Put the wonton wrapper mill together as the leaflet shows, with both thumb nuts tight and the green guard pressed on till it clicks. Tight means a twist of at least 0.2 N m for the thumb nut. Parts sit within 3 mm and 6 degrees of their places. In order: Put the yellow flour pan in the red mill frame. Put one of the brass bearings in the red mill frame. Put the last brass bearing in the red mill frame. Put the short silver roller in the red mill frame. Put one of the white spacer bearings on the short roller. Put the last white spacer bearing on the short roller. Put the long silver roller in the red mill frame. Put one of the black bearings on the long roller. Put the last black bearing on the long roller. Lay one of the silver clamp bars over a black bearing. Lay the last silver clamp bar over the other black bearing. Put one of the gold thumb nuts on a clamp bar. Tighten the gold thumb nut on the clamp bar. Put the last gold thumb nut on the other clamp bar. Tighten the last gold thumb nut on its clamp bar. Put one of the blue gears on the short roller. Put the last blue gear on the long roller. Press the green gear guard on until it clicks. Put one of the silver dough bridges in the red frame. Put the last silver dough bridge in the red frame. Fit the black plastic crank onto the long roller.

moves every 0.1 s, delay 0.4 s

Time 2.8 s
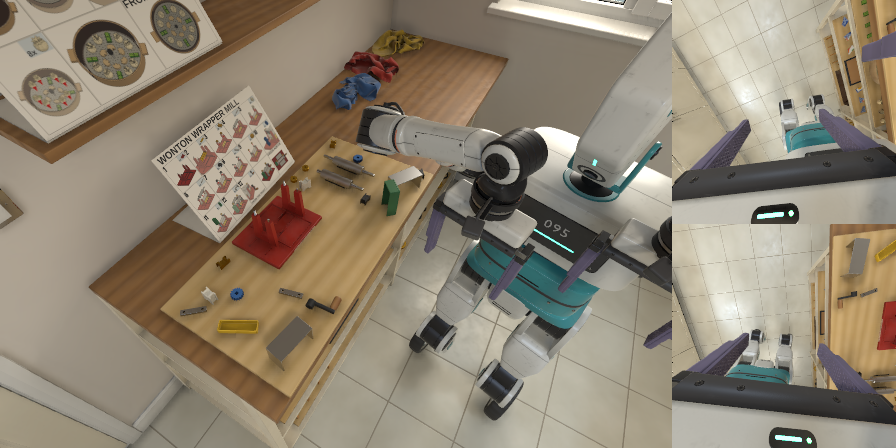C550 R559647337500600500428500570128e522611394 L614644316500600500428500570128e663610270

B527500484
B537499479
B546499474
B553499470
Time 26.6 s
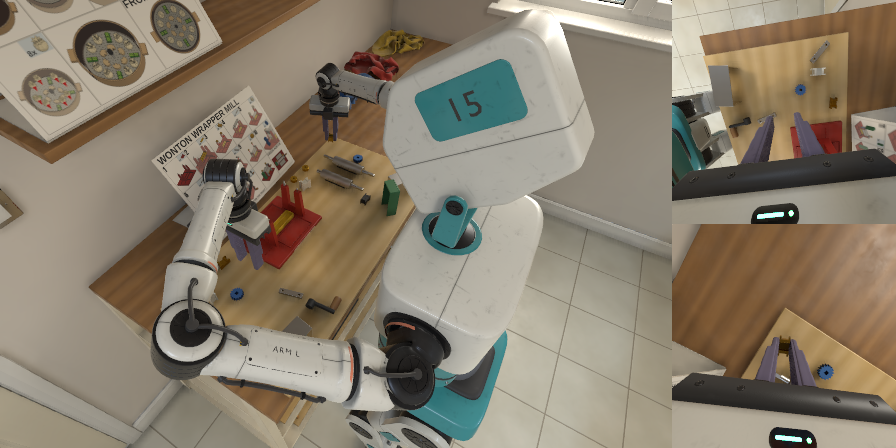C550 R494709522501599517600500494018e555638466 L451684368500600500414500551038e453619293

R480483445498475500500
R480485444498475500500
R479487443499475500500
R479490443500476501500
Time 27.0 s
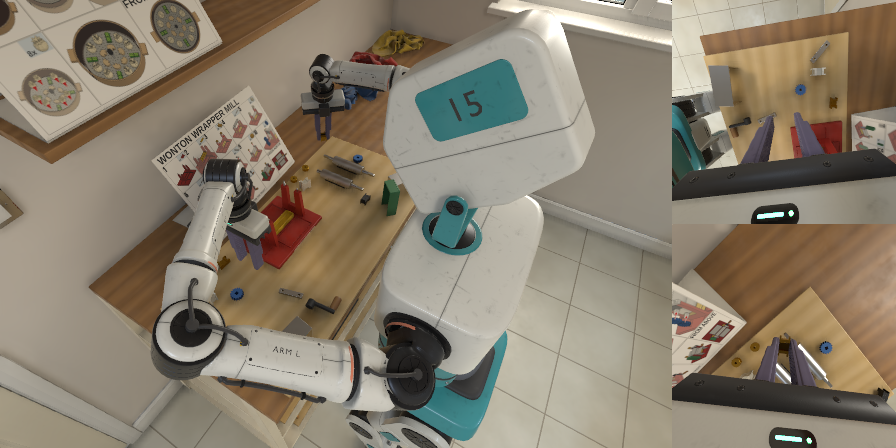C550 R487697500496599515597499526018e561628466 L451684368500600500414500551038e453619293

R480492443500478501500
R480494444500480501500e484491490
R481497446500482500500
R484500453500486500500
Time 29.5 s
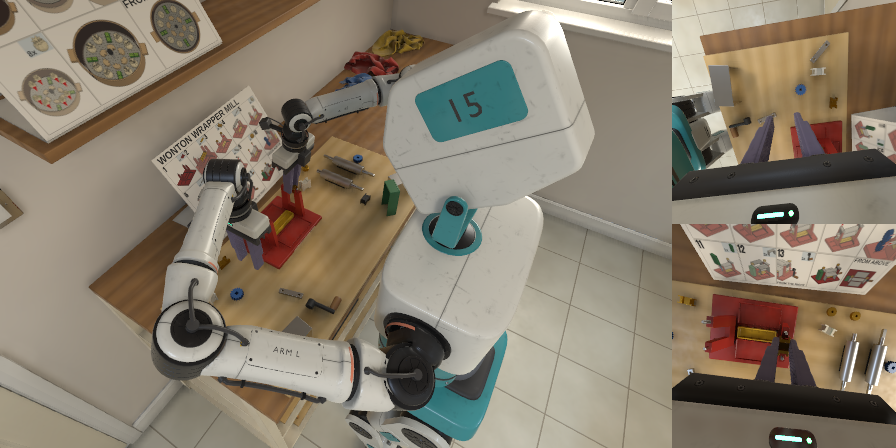C550 R467697442485598509552500586018e548625459 L451684368500600500414500551038e453619293

R500517500
R500513500
R500510500
R500506500
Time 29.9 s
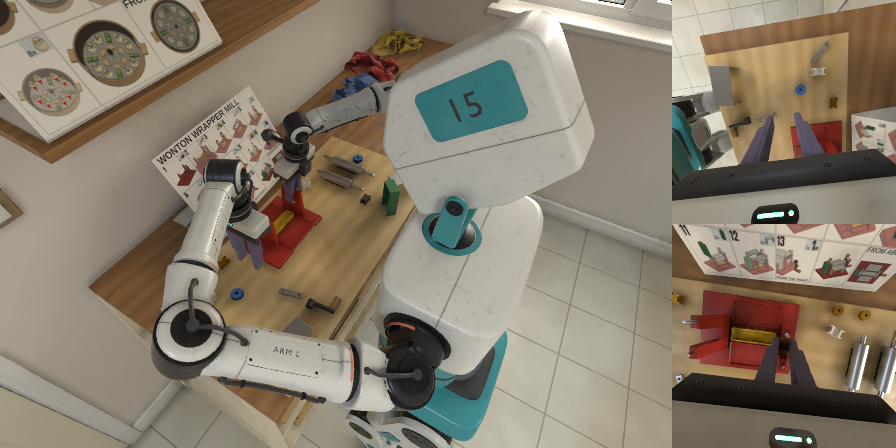C550 R467708442485598509552500586018e547629460 L451683368500600500414500551038e453619293

R500503500
hold
hold
hold
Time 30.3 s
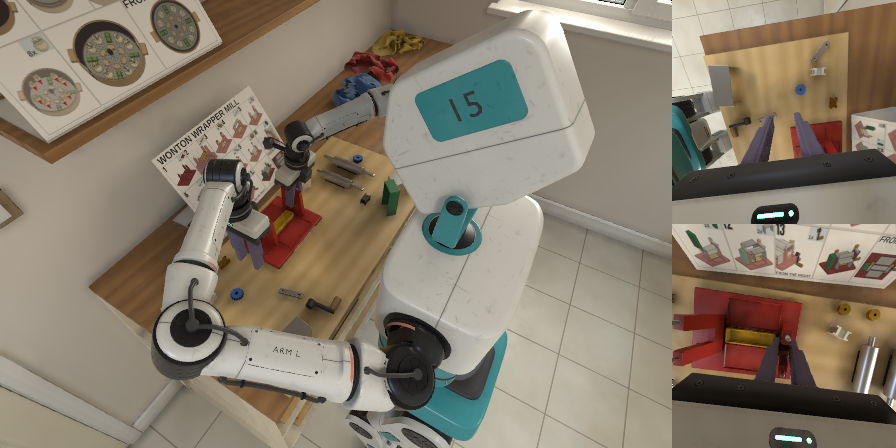C550 R467712442485598509552500586018e547631460 L451684368500600500414500551038e453619293

R500500500500500500514
R500500500500500500508
hold
hold
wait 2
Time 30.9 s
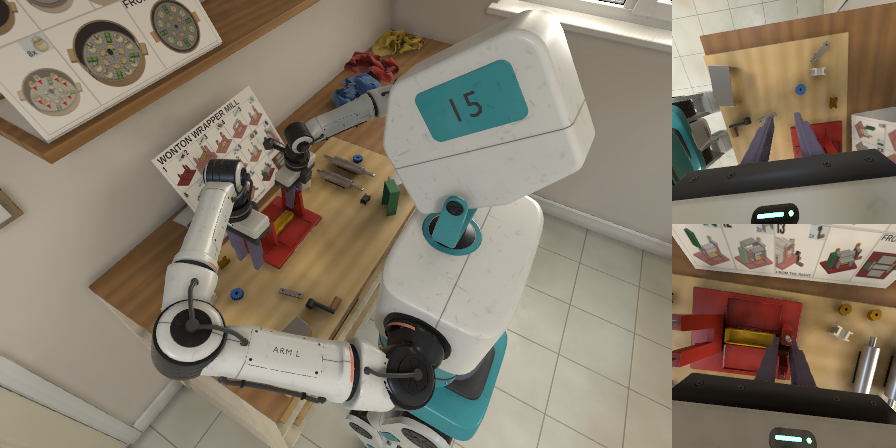C550 R467713442485598509552500586027e546631460 L451684368500600500414500551038e453619293

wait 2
R500493500 L495500504500500500496
R500486500 L488502510500501500500
R500482500 L478510519
R500479500 L469519527500502500500
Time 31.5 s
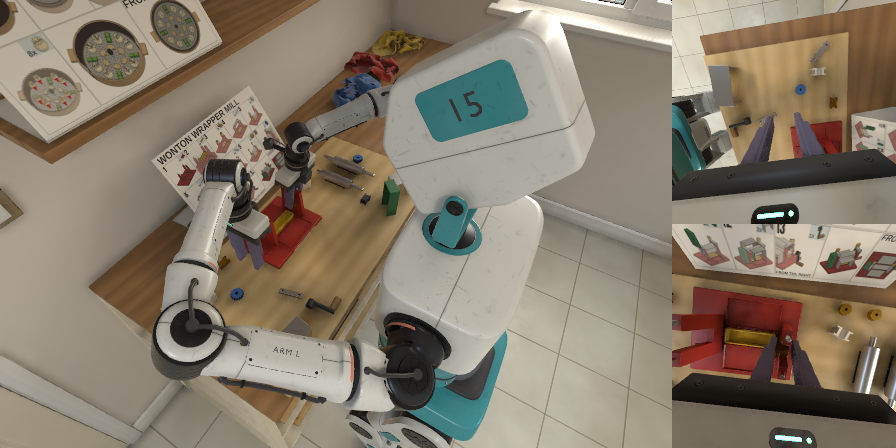C550 R467713442485598509552500586026e546631460 L451684368500600500414500551038e453619293

R500475500 L463526531500503500500
R500473500 L462531531500503500500
R500474500 L464536529500504501500
R502477502 L467539527501504501500
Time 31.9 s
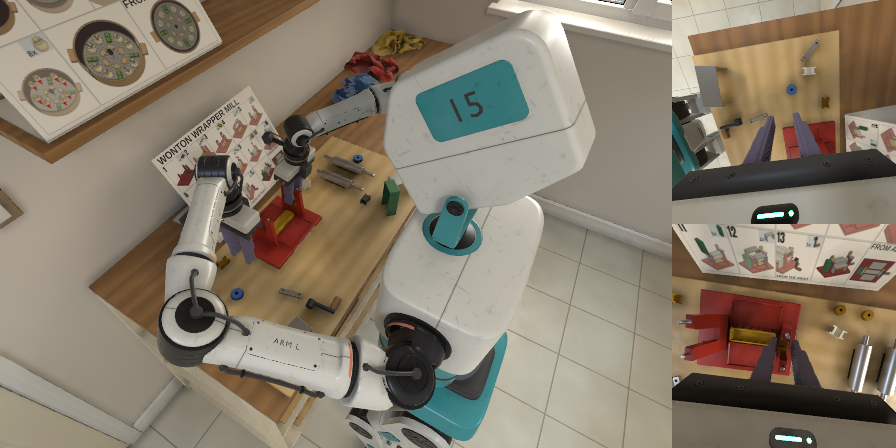C550 R467705442485598509552500586026e548628459 L442688376500600500415500553034e452622302

R509480509500500499500 L474537522
R516484518500500498520 L482533515501502502500
R524493526500500497500e520497509 L490525508
R529503531500500495500e523501511 L495517504
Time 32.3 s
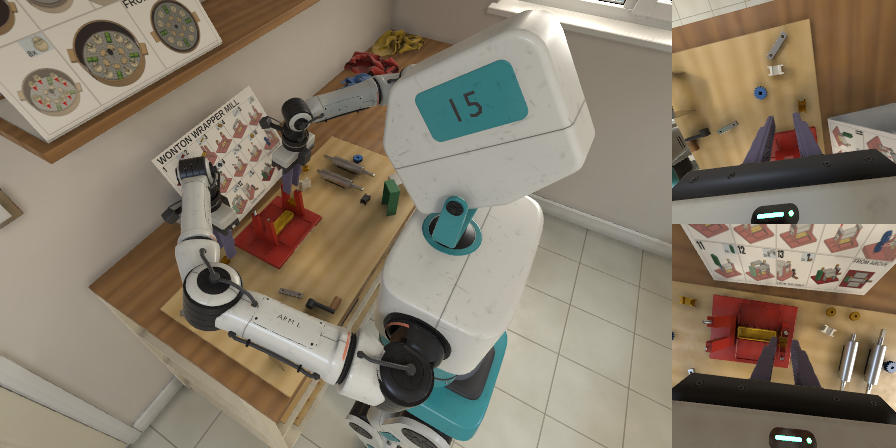C550 R467694443485598509552500586026e549624459 L426703389502600499418502557034e454634320

R534511537499500494500e525507513 L498510502
R538519541499500493500e526511513 L499506501
R539526541500500493500 L500503500500500500500
R536529539500500493500
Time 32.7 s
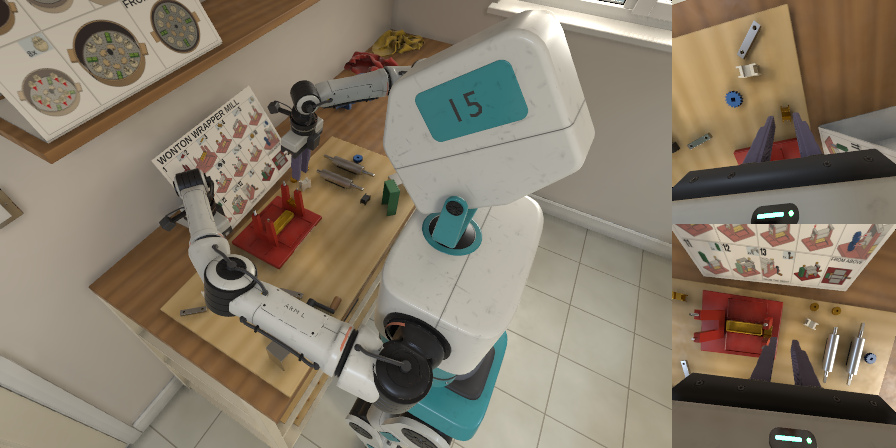C550 R477690453489599509552498586026e558623463 L421714393500600500419500559034e456642327

R529529532500500494500
R522528524500500496500
R513522514
R507516507501500498500
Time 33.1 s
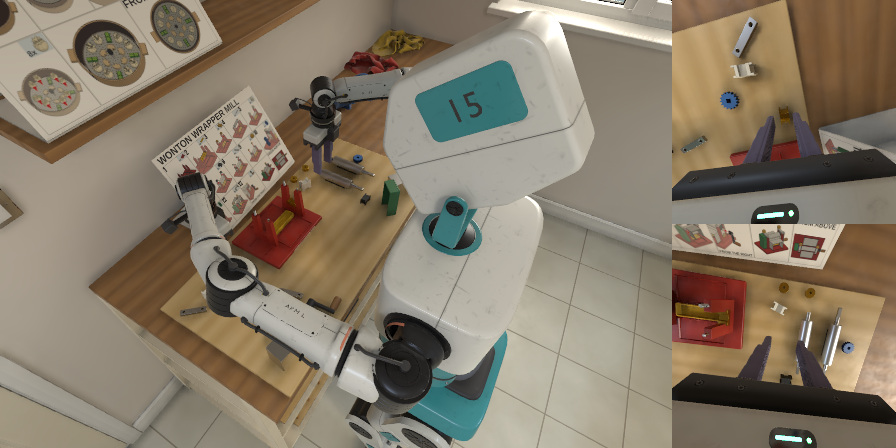C550 R494701471500600508551494586046e569629468 L421716394500600500419500559034e456643327

R503510503
R500506501
hold
hold
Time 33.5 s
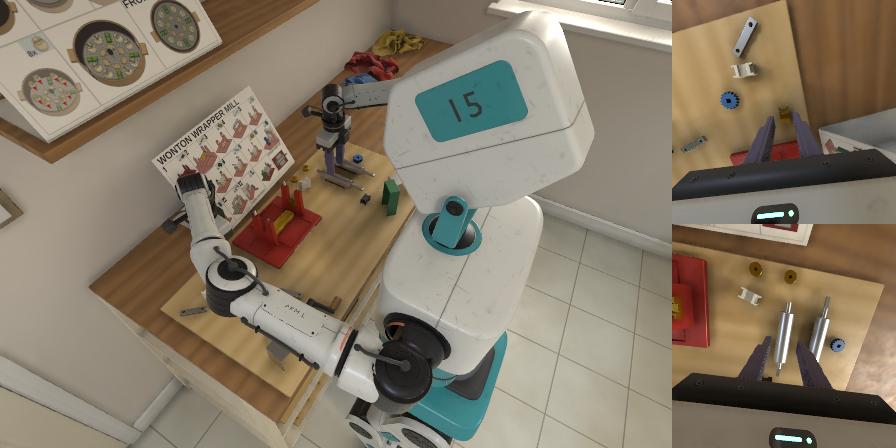C550 R500711479504600508550491586046e572634470 L421716394500600500419500559034e456643327

R500500500
hold
hold
L500504500
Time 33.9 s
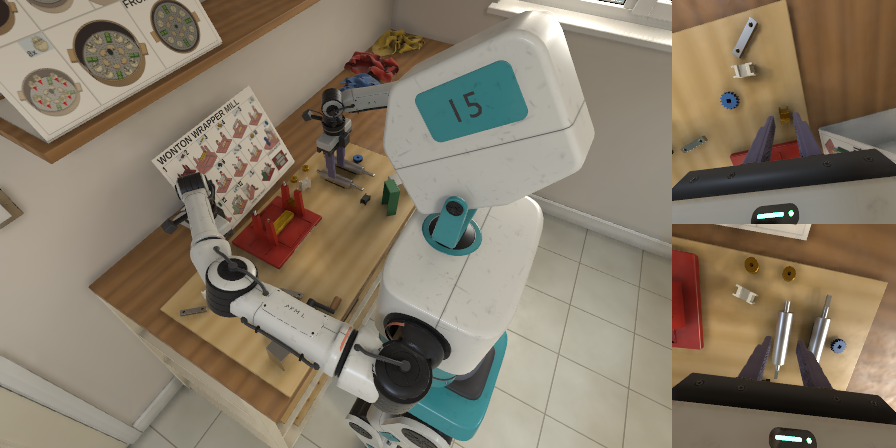C550 R501712479505600508550491586046e572634470 L421716394500600500419500559034e456642327

L499509500
L499513501
L499515501
L500513500
L500509500
L500505500
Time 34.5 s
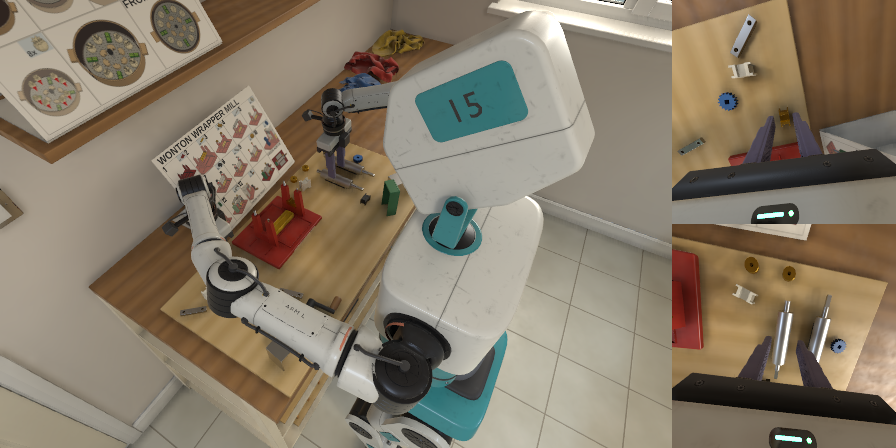C550 R501712479504600508550491586046e572634470 L420719394500600500419500559034e456644328

L500504500
L500502500
hold
L500500500500501500476
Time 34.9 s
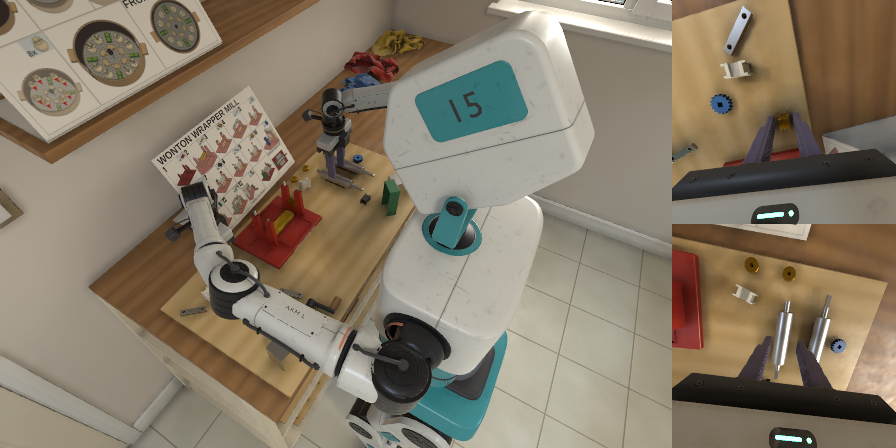C550 R501712479504600508550491586046e572634470 L420724394500600500419500559034e456647328

hold
hold
hold
hold
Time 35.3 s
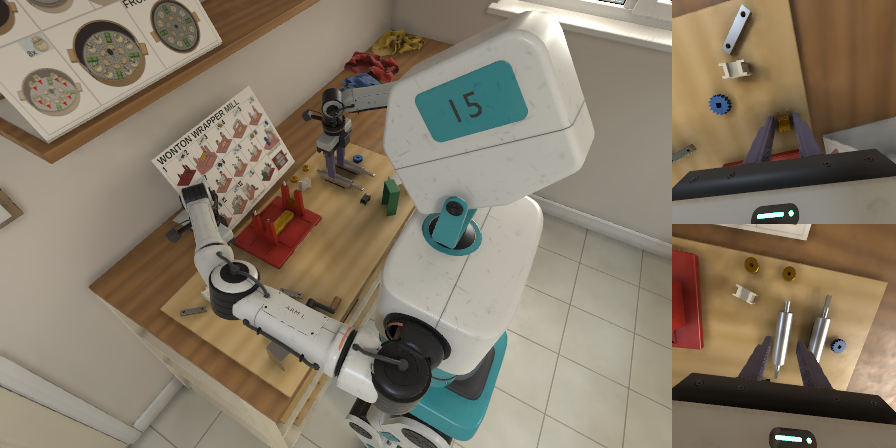C550 R501712479504600508550491586046e572634470 L420724394500600500420500559034e456647328

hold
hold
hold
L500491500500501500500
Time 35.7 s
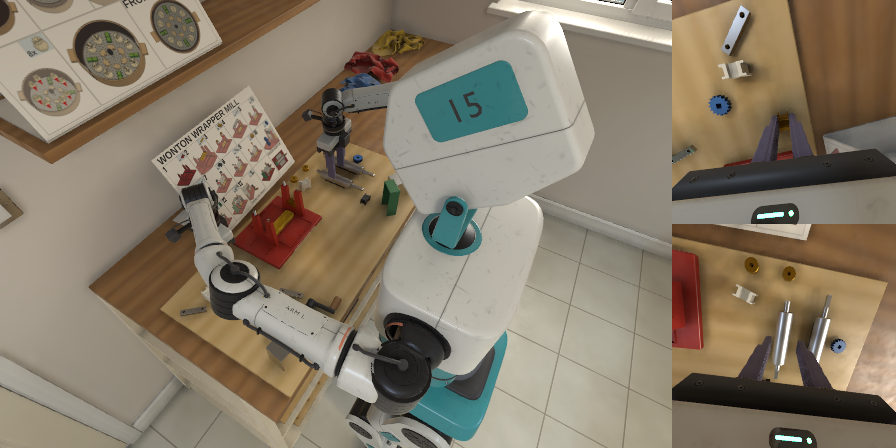C550 R501712479504600508550491586046e572634470 L420724394500600500420500560018e456647328

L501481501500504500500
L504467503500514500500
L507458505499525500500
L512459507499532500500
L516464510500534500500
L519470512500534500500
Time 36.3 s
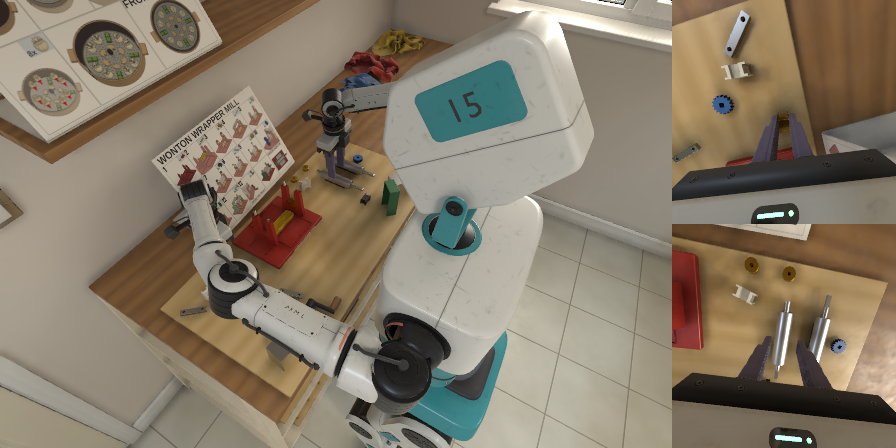C550 R501712479505600508550491586046e572634470 L421719394500600500423500564019e456643328

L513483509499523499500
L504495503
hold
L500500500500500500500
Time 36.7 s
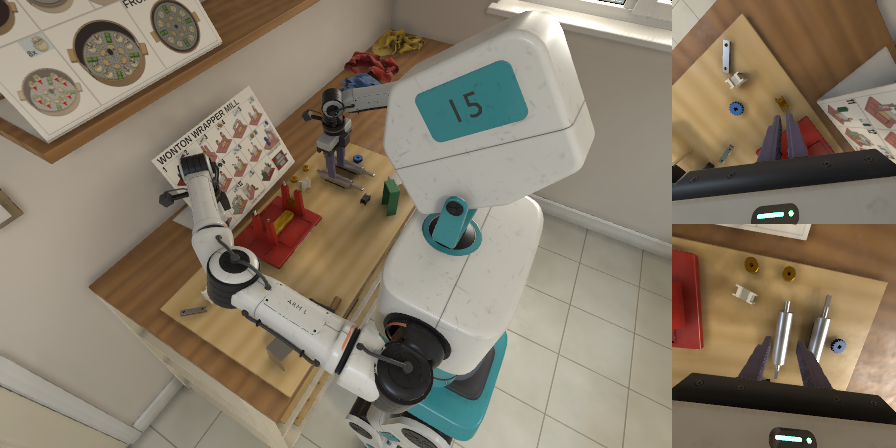C550 R501712479505600508550491586046e572634470 L426701398499600500463499593010e458635330

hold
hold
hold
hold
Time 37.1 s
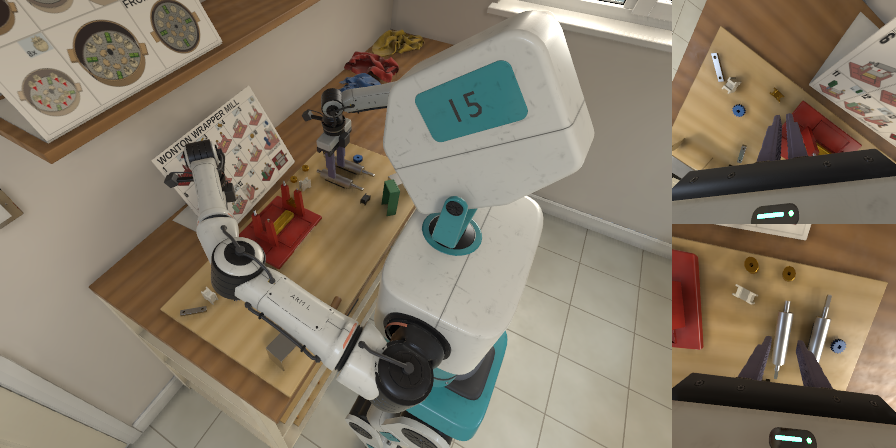C550 R500712479505600508550491586046e572634470 L429698400500600499476501597010e459634331

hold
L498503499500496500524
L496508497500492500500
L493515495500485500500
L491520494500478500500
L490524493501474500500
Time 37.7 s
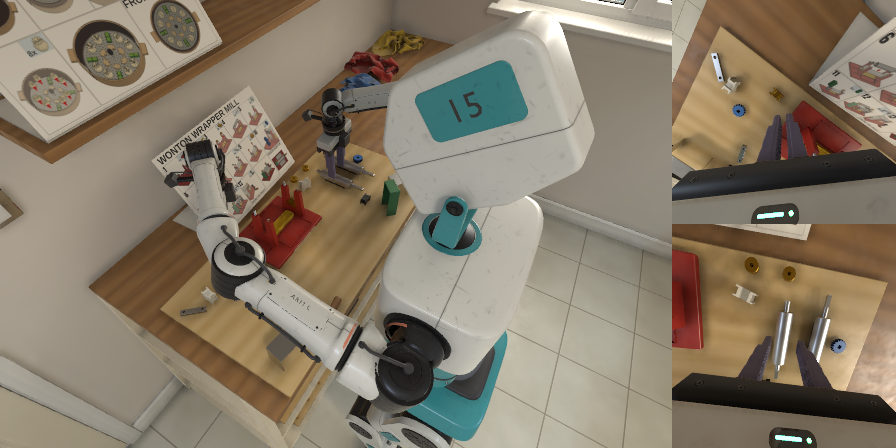C550 R501712479504600508550491586046e572634470 L429698400500600499475501597010e459635331

L489525492501473500500
L490521493500477501500
L493516495500482501500
L495511497500488500500
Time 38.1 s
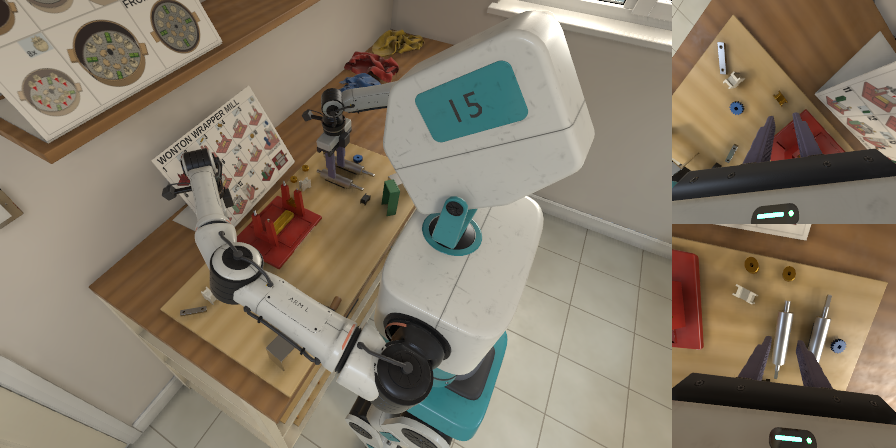C550 R501712479504600508550491586046e572634470 L426706397500600499450501587034e457639329

L497508498500493500500
L498505499500496500500
L499502499500497500500
hold
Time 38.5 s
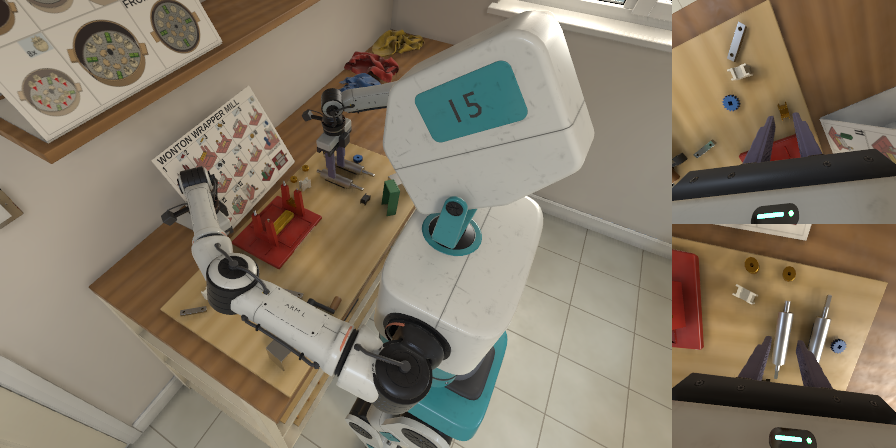C550 R501712479504600508550491586046e572634470 L422714395500600500425500566034e456642328

hold
hold
hold
hold
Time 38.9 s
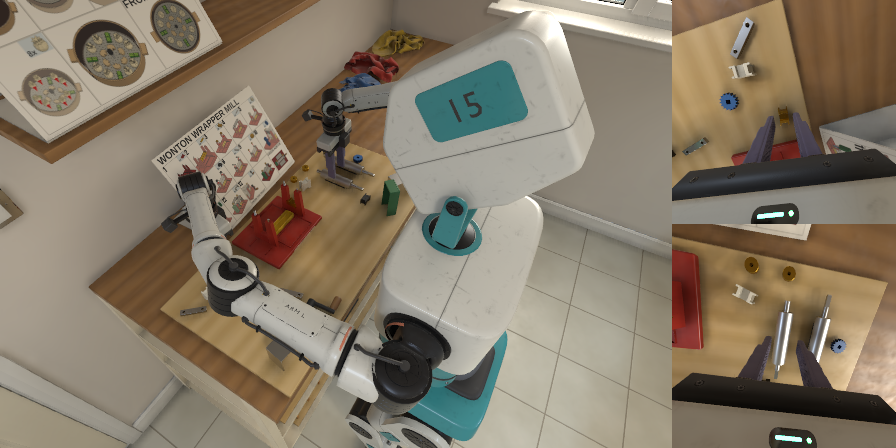C550 R501712479504600508550491586046e572634470 L421716394500600500421500561034e456643328

L499504500
L499509500
L500513500501499500500
L501515500
L500513500500500500500
L500509500
L500505500
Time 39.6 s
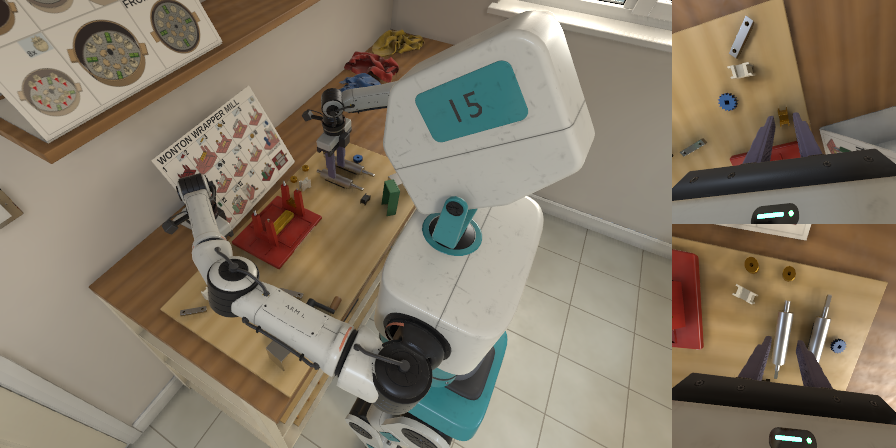C550 R501712479504600508550491586046e572634470 L421719394500600500421500561034e456645328

L500503500
L499502500
hold
L500500500
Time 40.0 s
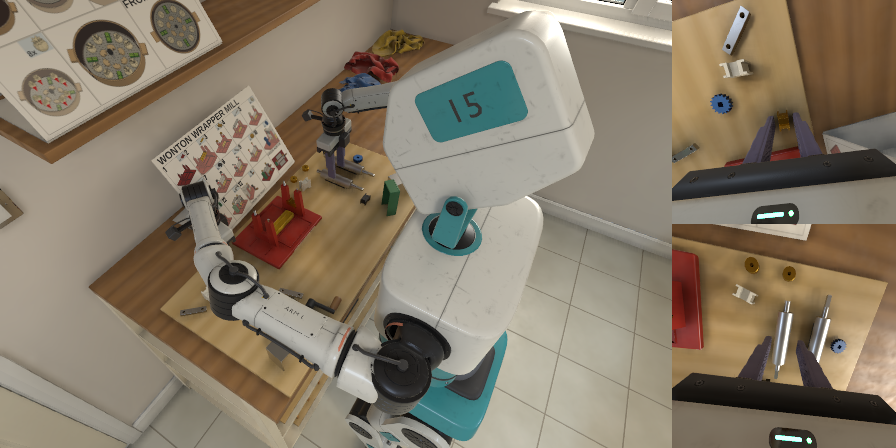C550 R501712479504600508550491586046e572634470 L421724394500600500421500561034e456647328

L501500500500500500476
hold
hold
hold
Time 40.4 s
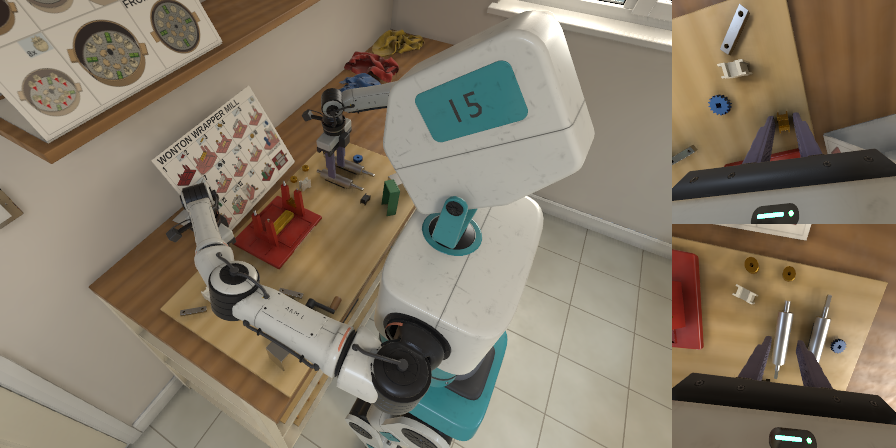C550 R501712479504600508550491586046e572634470 L421724394500600500420500561034e456647328

hold
hold
hold
hold
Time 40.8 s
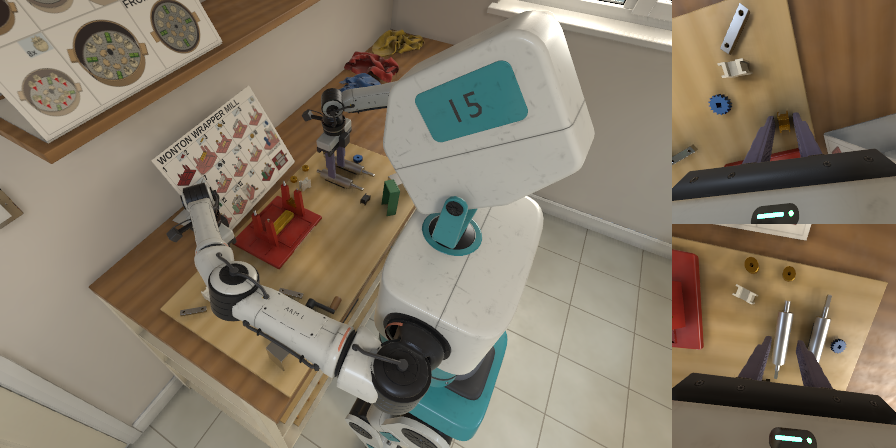C550 R501712479504600508550491586046e572634470 L421724394500600500420500561019e456647328

L500491500500501500500
L500481500500504500500
R500499499500501500500 L503469502500514500500
L507460505500524500500
R500500500 L511459507499530500500
L515464509499533500500
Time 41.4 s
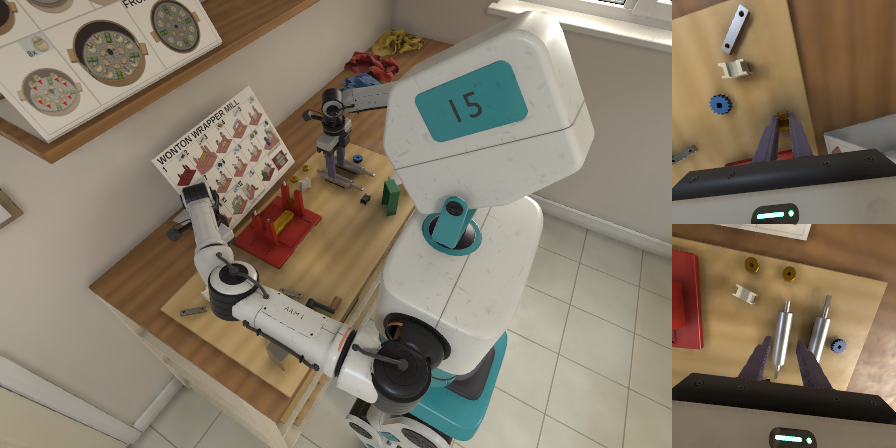C550 R501712479505600508550491586046e572634470 L421722394500600500421500562018e456645328

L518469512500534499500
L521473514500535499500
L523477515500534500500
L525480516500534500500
